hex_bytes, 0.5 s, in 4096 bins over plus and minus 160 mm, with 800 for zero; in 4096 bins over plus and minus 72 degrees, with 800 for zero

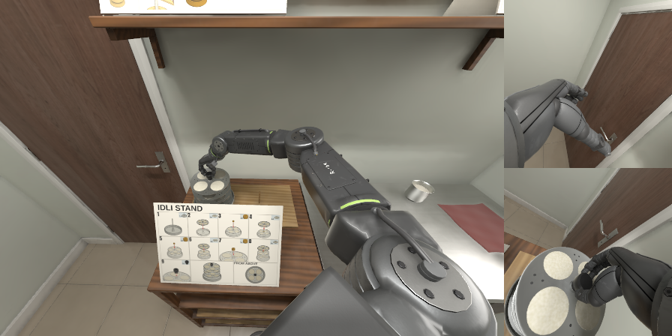R -187 497 545, 2 100 0, -92 2 39, 24, tips 13 21 104, 21 58 105, 5 58 105, -9 34 49, -18 34 44. L -377 81 191, 4 39 92, 100 3 -6, 81, tips 13 10 103, 18 -89 104, 3 -89 105, -11 -90 102, -24 -88 86. Base. Head -35 40. Camera 1605, 0 65 76, 100 0 0

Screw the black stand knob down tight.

7FD8048077FD805DCDE108008008008008008008008008007FC8067F47FC80C7F58007FD804800800800000800800800800800800800800800800800800800800800800800800800800
